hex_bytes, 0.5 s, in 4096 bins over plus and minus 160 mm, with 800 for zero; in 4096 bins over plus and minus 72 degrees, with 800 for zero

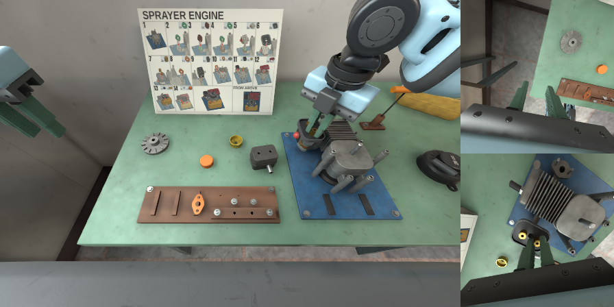R 197 289 276, 0 100 0, 67 0 -74, 12. L -319 211 202, 0 100 0, 100 0 0, 36. Base. Head 0 54. Camera 399, 0 81 58, 100 0 0

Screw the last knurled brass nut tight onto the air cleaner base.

7FF7FF8007FD80AD44FFF800800800800800800AD0800800800800800
